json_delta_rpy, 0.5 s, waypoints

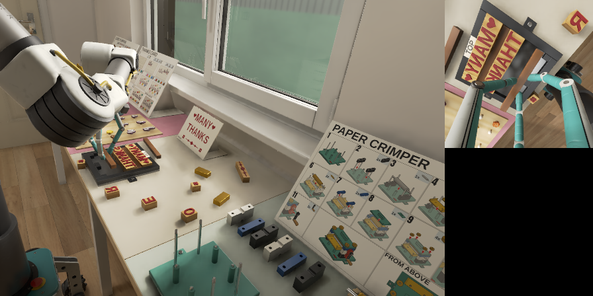R 344 -23 57, 0 7 -100, -100 -4 0, 29, tips 0 -10 201, 22 14 200, -22 14 200. Base. Camera 139 -860 495, 56 70 -44, 80 -59 9

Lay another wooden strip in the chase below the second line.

{"arm": {"position": {"x": -2.0, "y": -0.4, "z": -5.7}, "rotation": {"roll": -0.5, "pitch": 0.1, "yaw": -2.1}, "grip": 0.08, "thumb": {"thumb_x": 0.0, "thumb_y": 12.8, "thumb_z": -4.1}, "index": {"index_x": -3.6, "index_y": -8.3, "index_z": -1.8}, "middle": {"middle_x": 4.7, "middle_y": -8.3, "middle_z": -2.2}}, "base": {"forward": 0.0, "left": -0.1, "turn_left": 0.0}}
